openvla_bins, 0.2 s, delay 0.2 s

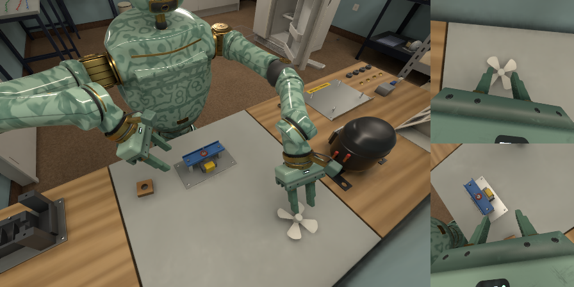R -131 35 510, 52 51 69, 10 76 -64, 56. L 230 160 509, 22 93 30, -93 29 -21, 39. Base. Camera 577, 0 -65 -76

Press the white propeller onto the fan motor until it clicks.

115 137 116 128 136 138 129 129 138 137 128 128 128 81 128 128 128
